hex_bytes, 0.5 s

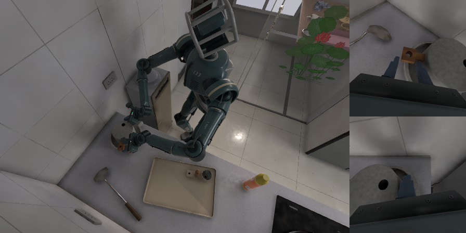R -341 963 573, -75 65 12, 15 0 99, 0. L -317 966 373, -71 71 -1, -1 -1 100, 45. Base. Camera 1101, 0 85 52, 100 0 0

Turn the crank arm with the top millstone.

7FD81D7FD800800800FFF800800800800800800980800800800
